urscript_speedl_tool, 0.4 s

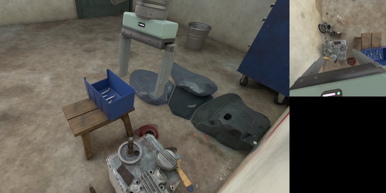R 9 235 318, -8 98 -18, -75 6 66, 110. Base. Camera 826, 6 67 74, 100 -9 0

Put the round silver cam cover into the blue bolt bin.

speedl(in_tool([-0.087, -0.050, 0.057, 0.24, 0.43, -0.43]), a=5)
rq_move(0)
set_base([0.000, 0.000, 0.000])
